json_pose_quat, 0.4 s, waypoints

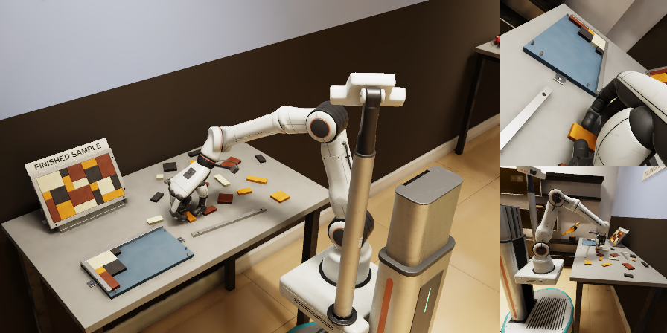R 518 293 853, 1 4 -100, 8 100 4, 8, tips 24 44 154, 25 85 157, 9 62 99, -14 58 88, -31 56 79. Base. Camera -754 1153 1982, 64 -57 -52, -66 -75 2
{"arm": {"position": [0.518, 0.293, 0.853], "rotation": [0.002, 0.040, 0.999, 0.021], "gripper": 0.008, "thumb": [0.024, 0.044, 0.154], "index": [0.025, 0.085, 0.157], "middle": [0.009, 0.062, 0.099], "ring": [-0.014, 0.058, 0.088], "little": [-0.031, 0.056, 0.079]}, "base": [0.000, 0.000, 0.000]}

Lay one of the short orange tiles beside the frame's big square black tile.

{"arm": {"position": [0.518, 0.294, 0.850], "rotation": [0.005, 0.039, 0.999, 0.024], "gripper": 0.010, "thumb": [0.024, 0.042, 0.154], "index": [0.025, 0.087, 0.157], "little": [-0.030, 0.056, 0.079]}}
